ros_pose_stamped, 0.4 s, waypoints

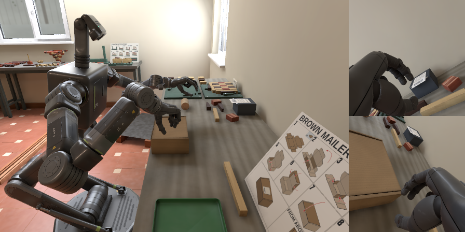R 450 -240 935, 13 16 -98, 63 75 21, 36, tips 15 21 124, 23 72 126, 6 72 125, -10 40 66, -22 39 59. L 574 219 939, 72 2 -69, -69 -2 -72, 30, tips 15 -25 124, 24 -69 125, 6 -69 126, -9 -40 66, -21 -39 60. Base. Camera 489 -999 1304, -2 92 -39, 100 1 -2
right_pose: {position: {x: 0.4497, y: -0.2403, z: 0.9347}, orientation: {x: 0.339, y: 0.935, z: 0.098, w: 0.035}}
right_gripper: {position: 0.0358}
right_thumb: {thumb_x: 0.0149, thumb_y: 0.0213, thumb_z: 0.1245}
right_index: {index_x: 0.0234, index_y: 0.0723, index_z: 0.1257}
right_middle: {middle_x: 0.0062, middle_y: 0.0719, middle_z: 0.1249}
right_ring: {ring_x: -0.0104, ring_y: 0.0400, ring_z: 0.0659}
right_little: {little_x: -0.0215, little_y: 0.0392, little_z: 0.0594}
left_pose: {position: {x: 0.5738, y: 0.2193, z: 0.9393}, orientation: {x: -0.659, y: 0.641, z: -0.273, w: 0.282}}
left_gripper: {position: 0.0295}
left_thumb: {thumb_x: 0.0150, thumb_y: -0.0247, thumb_z: 0.1242}
left_index: {index_x: 0.0239, index_y: -0.0689, index_z: 0.1253}
left_middle: {middle_x: 0.0062, middle_y: -0.0695, middle_z: 0.1256}
left_ring: {ring_x: -0.0095, ring_y: -0.0403, ring_z: 0.0656}
left_little: {little_x: -0.0214, little_y: -0.0390, little_z: 0.0595}
base: {forward: 0.0000, left: 0.0000, turn_left: 0.000}

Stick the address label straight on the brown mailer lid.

right_pose: {position: {x: 0.4502, y: -0.2400, z: 0.9343}, orientation: {x: 0.339, y: 0.935, z: 0.097, w: 0.034}}
right_gripper: {position: 0.0361}
right_thumb: {thumb_x: 0.0148, thumb_y: 0.0211, thumb_z: 0.1244}
right_index: {index_x: 0.0235, index_y: 0.0725, index_z: 0.1260}
right_middle: {middle_x: 0.0062, middle_y: 0.0721, middle_z: 0.1249}
right_ring: {ring_x: -0.0105, ring_y: 0.0400, ring_z: 0.0660}
right_little: {little_x: -0.0212, little_y: 0.0385, little_z: 0.0593}
left_pose: {position: {x: 0.7272, y: 0.2782, z: 0.9040}, orientation: {x: -0.678, y: 0.597, z: -0.285, w: 0.319}}
left_gripper: {position: 0.0297}
left_thumb: {thumb_x: 0.0150, thumb_y: -0.0247, thumb_z: 0.1243}
left_index: {index_x: 0.0240, index_y: -0.0688, index_z: 0.1253}
left_middle: {middle_x: 0.0062, middle_y: -0.0695, middle_z: 0.1257}
left_little: {little_x: -0.0211, little_y: -0.0391, little_z: 0.0592}
base: {forward: 0.0001, left: 0.0001, turn_left: 0.000}
